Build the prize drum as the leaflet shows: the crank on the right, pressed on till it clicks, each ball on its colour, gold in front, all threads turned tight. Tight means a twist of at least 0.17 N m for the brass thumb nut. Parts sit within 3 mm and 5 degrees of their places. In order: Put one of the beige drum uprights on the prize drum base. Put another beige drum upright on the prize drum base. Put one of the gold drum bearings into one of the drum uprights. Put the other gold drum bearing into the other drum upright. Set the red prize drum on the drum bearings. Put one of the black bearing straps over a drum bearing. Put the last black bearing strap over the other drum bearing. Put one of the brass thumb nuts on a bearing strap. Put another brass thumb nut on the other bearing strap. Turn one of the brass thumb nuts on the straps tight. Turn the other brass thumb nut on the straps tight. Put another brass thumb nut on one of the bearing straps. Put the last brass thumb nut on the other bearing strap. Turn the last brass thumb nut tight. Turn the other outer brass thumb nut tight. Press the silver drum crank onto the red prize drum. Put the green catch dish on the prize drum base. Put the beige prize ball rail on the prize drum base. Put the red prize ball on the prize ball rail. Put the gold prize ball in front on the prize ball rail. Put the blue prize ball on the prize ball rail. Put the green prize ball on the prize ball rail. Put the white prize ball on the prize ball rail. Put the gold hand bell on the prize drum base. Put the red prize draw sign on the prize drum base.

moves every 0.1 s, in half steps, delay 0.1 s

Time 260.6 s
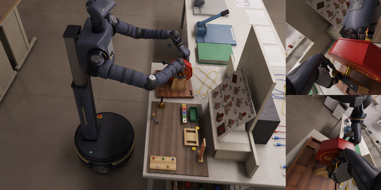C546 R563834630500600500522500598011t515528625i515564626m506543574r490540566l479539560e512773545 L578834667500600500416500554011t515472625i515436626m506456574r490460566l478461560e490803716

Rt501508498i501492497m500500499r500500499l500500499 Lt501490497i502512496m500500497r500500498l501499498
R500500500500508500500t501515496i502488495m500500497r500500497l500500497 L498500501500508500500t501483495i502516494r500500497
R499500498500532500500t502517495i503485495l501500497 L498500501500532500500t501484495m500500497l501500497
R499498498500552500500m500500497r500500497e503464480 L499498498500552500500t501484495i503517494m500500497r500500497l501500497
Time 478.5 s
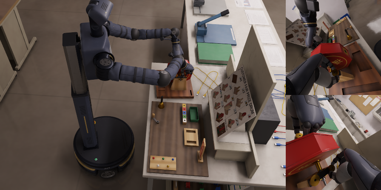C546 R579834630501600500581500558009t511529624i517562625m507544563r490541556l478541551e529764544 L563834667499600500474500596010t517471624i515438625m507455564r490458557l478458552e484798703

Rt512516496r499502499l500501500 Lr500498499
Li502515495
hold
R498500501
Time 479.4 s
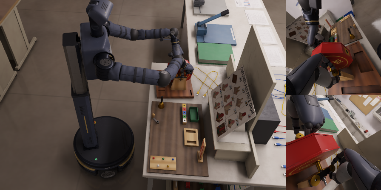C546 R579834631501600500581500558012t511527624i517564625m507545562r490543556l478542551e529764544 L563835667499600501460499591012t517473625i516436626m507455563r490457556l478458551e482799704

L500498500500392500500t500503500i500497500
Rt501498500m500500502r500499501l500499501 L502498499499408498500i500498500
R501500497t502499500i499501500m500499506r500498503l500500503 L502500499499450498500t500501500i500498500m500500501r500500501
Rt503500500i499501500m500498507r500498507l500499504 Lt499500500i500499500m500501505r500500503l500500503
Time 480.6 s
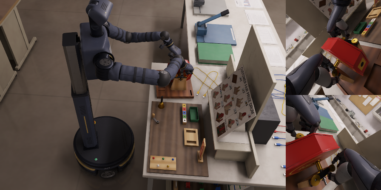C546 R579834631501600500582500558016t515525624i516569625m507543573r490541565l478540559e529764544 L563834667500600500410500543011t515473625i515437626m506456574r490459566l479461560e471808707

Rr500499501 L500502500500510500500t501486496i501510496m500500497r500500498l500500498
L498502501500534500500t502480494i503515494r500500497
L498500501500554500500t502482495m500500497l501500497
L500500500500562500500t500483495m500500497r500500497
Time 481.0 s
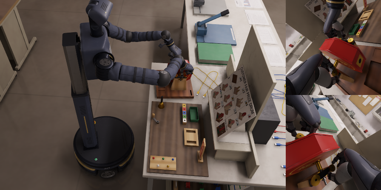C546 R579834630501600500582500558017t515525624i516569625m507544574r490540566l479539560e529764544 L562834667500600500418500558009t517471624i515438625m506456571r490459564l479461558e472807708

R500500500501500502500 L500500500500564500500t497484495m500500497r500500497l501500498
L499500498498564501500m500500497l500500498
L499498498498554501500m500500497r500500497l500500498
L498498501500530500500
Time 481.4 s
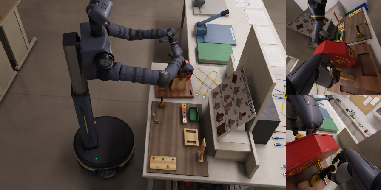C546 R579834631500600500582500558017t515525624i516569625m507544574r490540566l479539560e529764544 L563834667500600500453500588009t519471624i516437626m506456568r490459561l479460555e478801707

Lt496485495m500500497r500499497l500500498
hold
Lt495485495i503517494m500500497r499499498l500499498
L499500498t497491498i502510497m500500499r500500499l500500499
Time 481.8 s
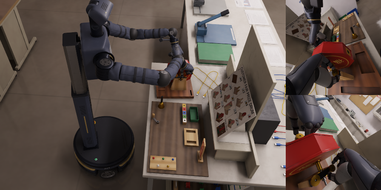C546 R579834631500600500582500558017t515525624i516569625m507544574r490540566l479539560e529764544 L563834667500600500460500592009t519470624i515437626m507456564r490459558l479460553e480800706

Lt499498500i500502500m500500501r500500501l500500501
L497500499500492500500t500501500i500499500
L498500501500468500500t500502500i500497500r500500501
L500500500500448500500t500503500i500497500m500500501
L500500500500442500500t500503500i500497500
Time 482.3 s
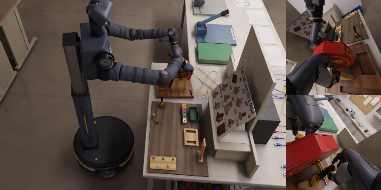C546 R579834631500600500582500558017t515525624i516569625m507544574r490540566l479539560e529764544 L562834667500600500450500587012t519473625i515435626m507456565r490459558l479460554e478801707

L500498500500452500500t499502500i500497500m500500502r500500502l500500501
L500498500500474500500t498501500m500502504l501501502
Lt497500500m500502504l501502503
Lm500501504r500500502l501501503
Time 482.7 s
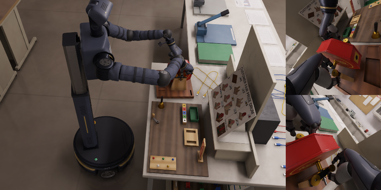C546 R579834631500600500582500558017t515525624i516569625m507544574r490540566l479539560e529764544 L562834667499600500425500566016t518475625i515432626m507457568r490459560l479460555e473804708

Ll500500502
Lt499494500i500506500m500498504r500501505l500499503
hold
Li500506500
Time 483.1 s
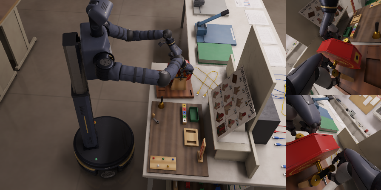C546 R579834631500600500582500558017t515525624i516569625m507544574r490540566l479539560e529764544 L562834667499600500424500566014t516474625i515432626m507457572r491459563l479461558e473805708

Lt500500499i501507500
L502500499502502499500t500495498i500506498
Lt501488497i502511496m500500498r499499498l500500498
L500500500500510500500t501481495i502515494m500500497r500500497
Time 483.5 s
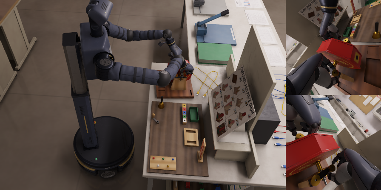C546 R579834631500600500582500558017t515525624i516569625m507544574r490540566l479539560e529764544 L563834667500600500425500566011t515473624i516438626m507456574r491460566l479461560e473804708

L498500501500534500500r500500497l501500497
L500500500500554500500m500500497r500500497
L500500500498562501500t500484495m500500497r500500497l501499497
L499500498498564501500i503516495m500500497r500500497
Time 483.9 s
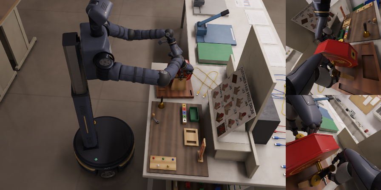C546 R579834631500600500582500558017t515525624i516569625m507544574r490540566l479539560e529764544 L563834667500600501442499582008t518470624i515438625m507456571r490460562l479461557e477802708

L499498498500564500500t496485495m500500497r500500497l500500498
L497498499500554500500t494485495m500500497r500500497l500500498
L497498499500530500500
Lt493486495i503517494m500500497r499499498l500499498
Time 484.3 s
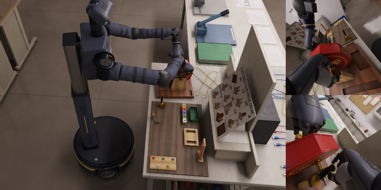C546 R579834631500600500582500558017t515525624i516569625m507544574r490540566l479539560e529764544 L562834667499600500484500599008t521469624i516437626m507456567r491460559l479460554e486796703

R500500500 L503500501
hold
Lt497489497i501512496m500500499r500499499
Lt499496499i500504499m500499500r501500500
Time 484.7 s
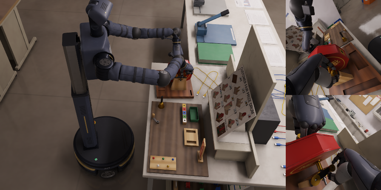C546 R579834631500600500582500558017t515525624i516569625m507544574r490540566l479539560e529764544 L562834667499600500488500599007t518469624i516439625m507456564r490459557l479459552e486795702

L503502501499492498500t500501500i500499500m500500501
L505502502502452499500t500502500i500498500r500501501
L503502503502408499500t499503500i500497500
L501502502500392500500t499503500i500496500e430550530
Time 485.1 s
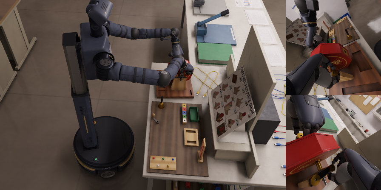C546 R579834630500600500582500558017t515525624i516569625m507544574r490540566l479539560e529764544 L563834667499600501464499593011t518472624i516436626m507456565r491459557l479459552e483797704

L500498500499396498500
L500498500499430498500t500501500i500497500l500500501
L500498500t499501500m500501504r500500503l500502502
L502500499500496500500t498501500i499499500m499500506r500501504l500501505
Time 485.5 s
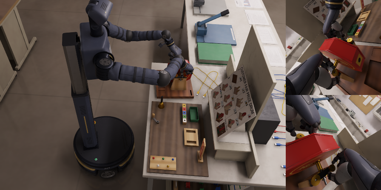C546 R579834630500600500582500558017t515525624i516569625m507544574r490540566l479539560e529764544 L563834667500600500416500554015t518474624i516432626m507456565r490460558l479459552e472806708

Lm499501507
Lt498498501i499503500m499500506r500500506l500500505
Lt499496501i500506500m500500504
L499500498t499495500
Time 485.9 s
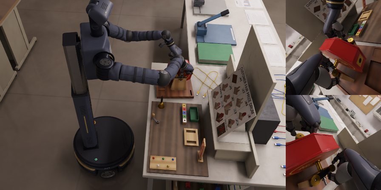C546 R579834631500600500582500558017t515525624i516569625m507544574r490540566l479539560e529764544 L563834667500600500416500554014t515474625i515432626m506457573r490461564l478461558e472806708

L501500497t500498500i501506500
Lt500496499i500503499
L500500500500502500500t501490497i501508497m500500498r500499499l501500499
L500500500500504500500t502483495i502513495m500500497r500500497l501500497
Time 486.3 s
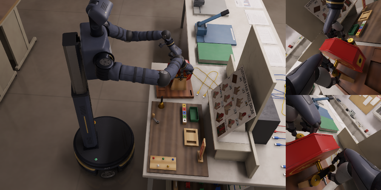C546 R579834631500600500582500558017t515525624i516569625m507544574r490540566l479539560e529764544 L563834667500600500416500555012t515473625i515437626m506456574r490460566l478461559e472806708

L500500500500522500500t502481495i502515495
L497500499500546500500t502482495m500500497r500500497
L498500501500558500500m500500497r500500497l500500498
L500498500500562500500t500489497i502511497m500500497l500500498
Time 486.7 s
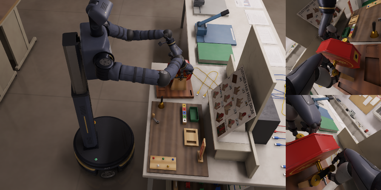C546 R579834631500600500582500558017t515525624i516569625m507544574r490540566l479539560e529764544 L563834667500600500431500573009t517470624i515437625m506456571r490460562l479461556e474804708

L499498498500564500500t497494498i501507498m500500497r500500497l501499498
L499498498500562500500m500500497r500500497l500499498
L500498500500542500500i501508498m500500497l500499498
Lt495491497i502510497m500500497r499499498
